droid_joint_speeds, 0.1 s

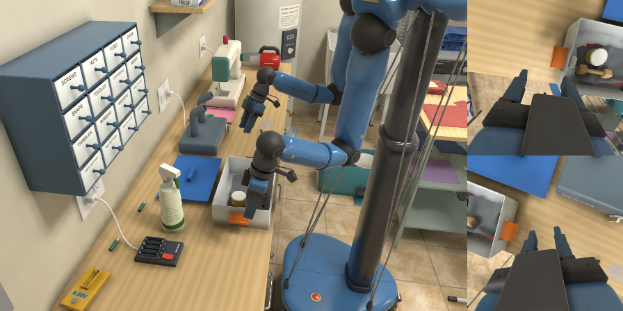R joints -22 -3 118 4 -93 -9, 452 -54 144, 32 20 -93, 52 -86 0, 36. L joints 41 -2 121 9 -110 -38, 366 423 151, 21 -1 -98, -1 -100 1, 70. Torso joints 829. Base. Camera 273 1251 884, 14 -82 -55, -99 -17 0

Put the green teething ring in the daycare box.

[0.77, -0.15, 0.12, 0.11, 0.06, -0.22, 0.61, 0.00, 0.00, 0.00, 0.00, 0.00, 0.00, 0.26, 0.000, 0.000, 0.000, 0.00]
